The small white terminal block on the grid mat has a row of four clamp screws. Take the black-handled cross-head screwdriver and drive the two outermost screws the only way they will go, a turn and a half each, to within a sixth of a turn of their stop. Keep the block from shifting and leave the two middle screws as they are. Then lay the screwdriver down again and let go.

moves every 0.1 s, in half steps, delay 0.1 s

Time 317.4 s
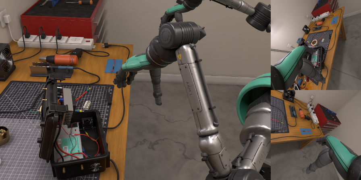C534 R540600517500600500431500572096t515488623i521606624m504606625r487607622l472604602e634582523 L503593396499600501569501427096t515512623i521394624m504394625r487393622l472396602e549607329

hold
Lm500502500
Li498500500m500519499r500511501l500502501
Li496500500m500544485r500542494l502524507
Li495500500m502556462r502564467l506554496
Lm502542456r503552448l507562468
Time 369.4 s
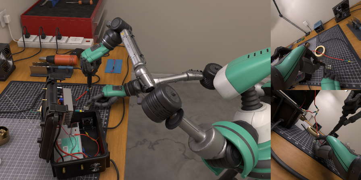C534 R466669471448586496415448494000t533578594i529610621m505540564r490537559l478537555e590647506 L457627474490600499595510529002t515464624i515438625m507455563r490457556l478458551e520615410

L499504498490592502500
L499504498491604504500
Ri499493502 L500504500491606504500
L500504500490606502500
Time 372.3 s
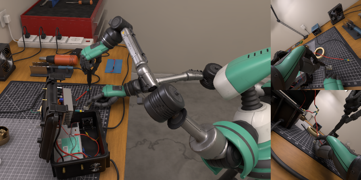C534 R466669471448586496415448494000t533578594i529610621m505540564r490537559l478537555e590646506 L457625474490599499596510525002t516463624i515437625m507455563r490457556l478458551e522612410

hold
hold
hold
L498504501
L496508502
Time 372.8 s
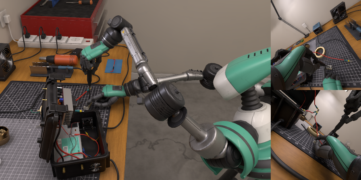C534 R466669470448586496415448494000t533578594i529610621m505540564r490537559l478537555e590646506 L457625474490599499596510525002t516463624i515437625m507455563r490457556l478458551e522612410

L496510502
L498508501
L500510500
L499510498
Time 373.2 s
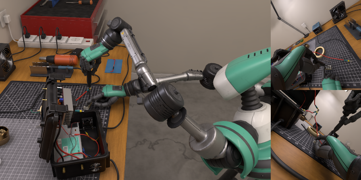C534 R466669470448586496415448494000t533578594i529610621m505540564r490537559l478537555e590646506 L456627474490599499596510525002t516463624i515437625m507455563r490457556l478458551e522613410

L497508499
L498508501
hold
Ri500494502 Lt502481493i504520493
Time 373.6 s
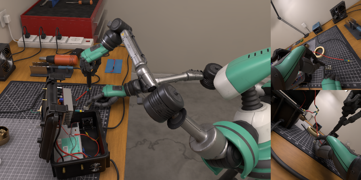C534 R466669470449586496415448494000t533578594i529610621m505540564r490537559l478537555e590646506 L456627474490599499596510525002t516463624i515437625m507455563r490457556l478458551e522613409

hold
hold
hold
hold
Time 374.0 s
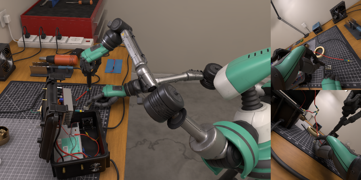C534 R466669470449586496415448494000t533578594i529610621m505540564r490537559l478537555e590646506 L456627474490599499596510525002t516463624i517437626m507455563r490457556l478458551e522613409

hold
L498506501497522499500
L498506501494562500500
L500506500492592501500
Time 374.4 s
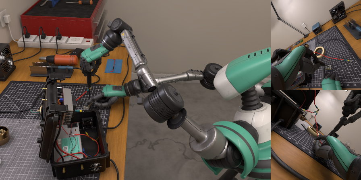C534 R466669471449586496415448494000t533578594i529610621m505540564r490537559l478537555e590646506 L456627474489599499598511515002t516463624i517437626m507455563r490457556l478458551e521614405

Ri499493502 L501506497492604501500
L500506500493606503500
L498506501493608503500
L497506499493606503500
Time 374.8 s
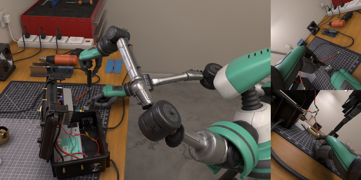C534 R466669470449586496415448494000t533578594i529610621m505540564r490537559l478537555e590646506 L457627474487599501584512446002t516463624i517437626m507455563r490457556l478458551e516621392

L497506499493606503500
L497506499493606503500
L497504499491608504500t503481493i501520493
L497506499493586503500
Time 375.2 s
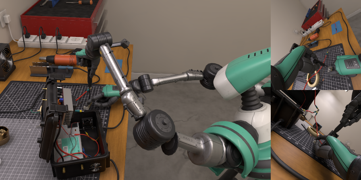C534 R466669470449586497415448494000t533578594i529610621m505540564r490537559l478537555e590646506 L456627474486599505526508404002t516463624i517437626m507455563r490457556l478458551e513625397

L498506501498546501500
L498506501
hold
Ri499494503
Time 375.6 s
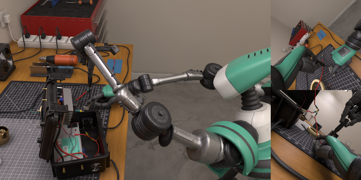C534 R466669470449586497415448494000t533578594i529610621m505540564r490537559l478537555e590646506 L456627474487599507497507400002t517463624i515437626m507455563r490457556l478458551e513625402

hold
hold
Ri499494502
Ri499493502
L498496501500492500500
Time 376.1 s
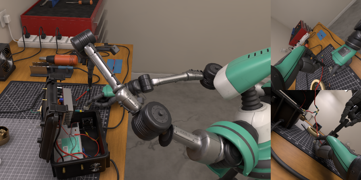C534 R466669470448586496415448494000t533578594i528610622m505540564r490537559l478537555e590646506 L456627474487599507497507400002t517463624i515437626m507455563r490457556l478458551e513625402

Ri500494502 L498488501499480498500
L499486498503458497500
L500490500506430498500
L500498500508410499500
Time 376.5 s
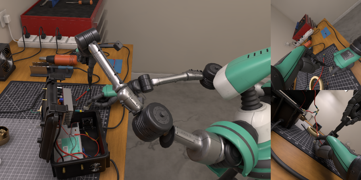C534 R466669471448586496415448494000t533578594i529610622m505540564r490537559l478537555e590646506 L456625474487599505525508404002t517463624i515437626m507455563r490457556l478458551e514624396

L501500502508402499500
L501502502509402496500
L499500503509402496500
Ri499494501 L498500501509402496500
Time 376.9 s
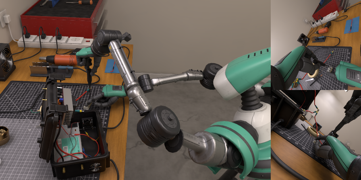C534 R466669470448586496415448494000t533578594i529610622m505540564r490537559l478537555e590646506 L456625474487599502580512442002t517463624i515437626m507455563r490457556l478458551e518618392

L496500502507402497500e519464551
L498500501507402497500t501481493
Ri499493502 L496500502507402497500
Ri499493502 L498500501506422498500e515486576
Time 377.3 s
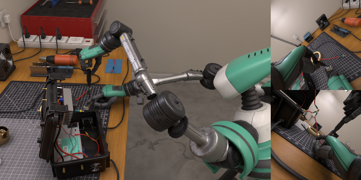C534 R466669470449586496415448494000t533578594i528610621m505540564r490537559l478537555e590646506 L456625474488599500599512507002t517463624i515437626m507455563r490457556l478458551e522611404

Ri499492503 L501500502504458498500
L500502500
Ri499492503
Ri499493503
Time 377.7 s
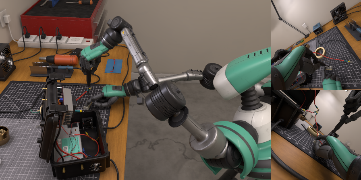C534 R466669470448586496415448494000t533578594i528609621m505540564r490537559l478537555e590646506 L456625474489599500596511525002t516463624i515437626m507455563r490457556l478458551e523611410

Ri500494502
hold
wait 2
L500502500
hold
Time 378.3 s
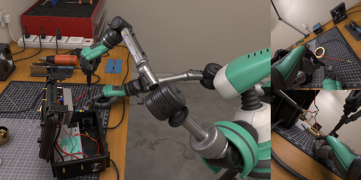C534 R466669471448586496415448494000t533578594i529610621m505540564r490537559l478537555e590646506 L456625474489599500596511525002t516463624i515437626m507455563r490457556l478458551e523611410

L500506500
L500508500t500482492
L498510501
L498510501
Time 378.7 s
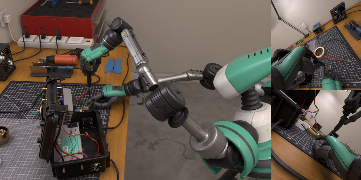C534 R466669470448586496415448494000t533578594i529610621m505540564r490537559l478537555e590646506 L456626474489599500596511525002t516463624i515437626m507455563r490457556l478458551e523611409

L500508500
hold
Ri499494503
hold
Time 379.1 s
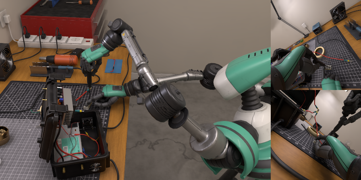C534 R466669470449586496415448494000t533578594i529610621m505540564r490537559l478537555e590646506 L456627474489599500596511525002t515463623i515437626m507455563r490457556l478458551e523611409

hold
Ri499494502 L497506499497506499500
Ri499493502 L497506499496542500500
L500506500494580500500
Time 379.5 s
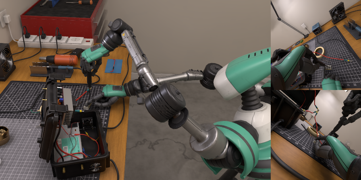C534 R466669471448586496415448494000t533578594i529610622m505540564r490537559l478537555e590646506 L456627474489599499598511514002t515463623i515437626m507455563r490457556l478458551e522612406

Ri499494502 L499506498494600502500
Ri500495502 L500506500493606503500
L500506500493608503500
Ri500495501 L500506500493608503500
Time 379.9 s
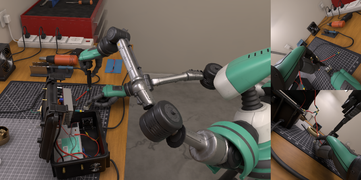C534 R466669470448586496415448494000t533578594i529610622m505540564r490537559l478537555e590646506 L457627474487599502583512446002t515463623i515437626m507455563r490457556l478458551e517620391

L497506499494606502500
L497506497494606502500
L495506498493606503500
L496504500493600503500
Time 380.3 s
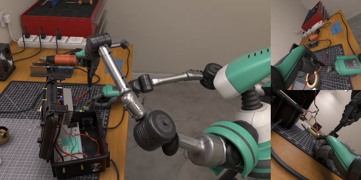C534 R466669470449586497415448494000t533578594i529610621m505540564r490537559l478537555e590646506 L456627474487599506525509404002t515463623i515437626m507455563r490457556l478458551e514625394

Ri500494502 L496506502496566502500
L499506503500530500500
hold
hold
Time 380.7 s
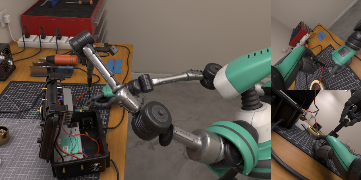C534 R466669470449586497415448494000t533578594i529610621m505540564r490537559l478537555e590646506 L456627474488599509495508400002t515463623i515437626m507455563r490457556l478458551e513625402

Lt502483494i503521492
hold
L497506499
Ri499494503
hold
L497506497500496500500
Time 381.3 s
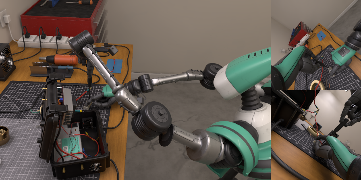C534 R466669470449586496415448494000t533578594i529610622m505540564r490537559l478537555e590646506 L456627474488599509495508400002t515463624i515437625m507455563r490457556l478458551e513625402

Ri499494502 L494504496500490500500
Ri499495502 L496496495499484498500
L497486499501474497500t503481493i504520493
L501486502504448498500
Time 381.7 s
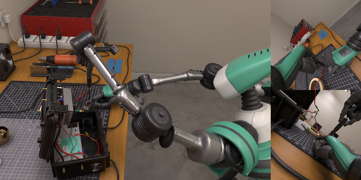C534 R466669470448586496415448494000t533578594i528611621m505540564r490537559l478537555e590646506 L456626473488599508507508401002t515464624i515438625m507455563r490457556l478458551e513624399

Ri500495501 L503492501506420498500
Ri500496501 L503498501507404497500
Ri500495501 L501500502509402496500
Ri500493502 L500502504509402496500
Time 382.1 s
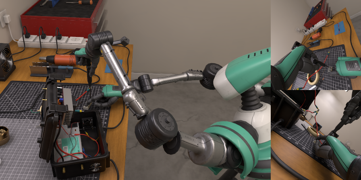C534 R466669470449586496415449494000t533578594i529611621m505540564r490537559l478537555e590646506 L456625473487599505563512423002t515464624i517438626m507455563r490457556l478458551e517621390

L500500504507402497500
L499498503507400495500e521460545
L501498502507400495500
L499500503507400495500e515472583
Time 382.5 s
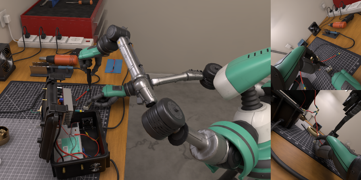C534 R466669470449586497414449494000t533578594i529610621m505540564r490537559l478537555e590646506 L456625474488599502597512481002t515464624i517438626m507455563r490457556l478458551e521613397

L499498503506408498500
L502500504503440497500
L501500502501474497500t504481493
Ri499493503
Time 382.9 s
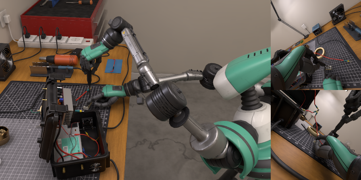C534 R466669471449586496415448494000t533578594i529610621m505540564r490537559l478537555e590646506 L456625474489599500596511525002t516464624i517438626m507455563r490457556l478458551e524610409

Ri499492503
hold
hold
hold
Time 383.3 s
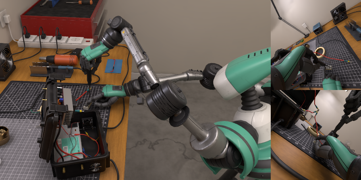C534 R466669471449586496415448494000t533578594i529610621m505540564r490537559l478537555e590646506 L456625474489599500596510525002t516464624i517438626m507455563r490457556l478458551e524610410

L501504502496500502500e494508502
L499506503494500502500e492510506
L498508501
L499506498498500501500
L499510498
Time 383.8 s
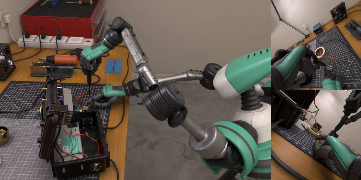C534 R466669471449586496415448494000t533578594i529610621m505540564r490537559l478537555e590646506 L456626474488599498596512525002t516464624i517438626m507455563r490457556l478458551e522612410

L498512501
hold
Ri499492502 L500506500
hold
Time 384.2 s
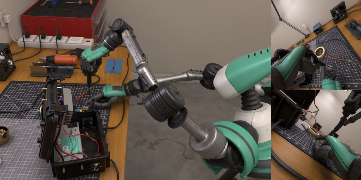C534 R466669470449586496415448494000t533578594i529610621m505540564r490537559l478537555e590646506 L457627474488599498596512525002t516464624i517438626m507455563r490457556l478458551e522612409

Lt504481493
hold
hold
Ri499491503 L498506501497522499500
L498506501494560500500
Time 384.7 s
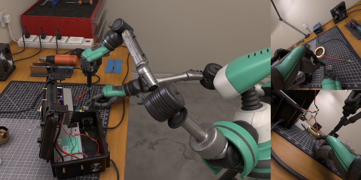C534 R466669470449586496414449494000t533578594i529610621m505540564r490537559l478537555e590646506 L457627474488599497596513524002t517464624i517437626m507455563r490457556l478458551e522612408

L499506498493592503500
L501506497493604503500
L502506499491606504500
L501506502491606504500
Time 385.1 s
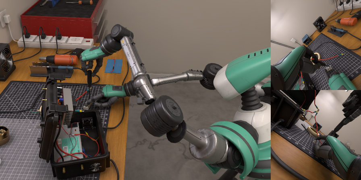C534 R466669470449586497414449494000t533578594i528610621m505540564r490537559l478537555e590646506 L457627474485599500592514463002t518464624i517438626m507455563r490457556l478458551e518619392

L498504501491608504500
L497504497493606503500
L497504497493606505500
L497504497493606505500
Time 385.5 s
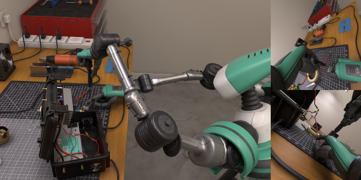C534 R466669470449586497414449494000t533578594i529610621m505540564r490537559l478537555e590646506 L457627474483598505543512410002t518464624i517437626m507455563r490457556l478458551e514625391

L496504502495586504500
Ri500491503 L497506503498546501500
hold
hold
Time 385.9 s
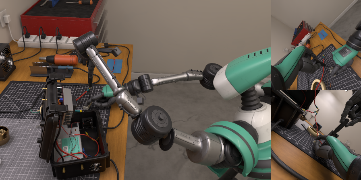C534 R466669470449586496415448494000t533578594i529610621m505540564r490537559l478537555e590646506 L456627474484598510497509400002t518463624i517437626m507455563r490457556l478458551e513626399

Ri499492503
L498504501
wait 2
L499504498500496500500
L500504496500492500500
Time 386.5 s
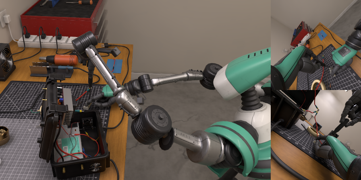C534 R466669470449586496415448494000t533578594i529610621m505540564r490537559l478537555e590646506 L457627474484598510498509400002t518463624i517437626m507455563r490457556l478458551e513626398

L500494496502486499500
L499484498502474499500
L500484500506448498500
L501492502507420497500
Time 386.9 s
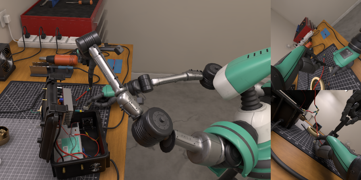C534 R466669471448586496415448494000t533578594i529610622m505540564r490537559l478537555e590646506 L457625473483598508518511402002t518464624i517437626m507455563r490457556l478458551e514625394

L501500502509406496500
L500500504509404496500
L500500504509402496500
L497500503509402496500
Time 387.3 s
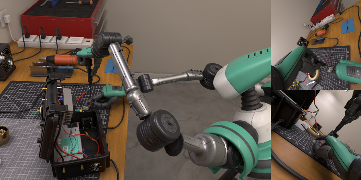C534 R466669470448586496415448494000t533578594i529610622m505540564r490537559l478537555e590646506 L457625474483598503575515435002t518464624i517437626m507455563r490457556l478458551e518620389

L497500503509402496500e518460549
L496500502508402494500t501482493
L497500503508402494500
L497498503509408496500e513482592
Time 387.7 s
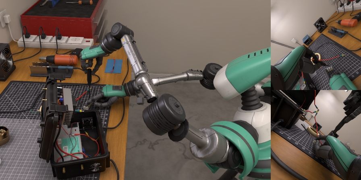C534 R466669470449586496415448494000t533578594i529610622m505540564r490537559l478537555e590646506 L456625474486599499599514498002t518464624i517437626m507455563r490457556l478458551e522612401

Ri500492502 L499498503506440498500
hold
L500500500499496498500
hold
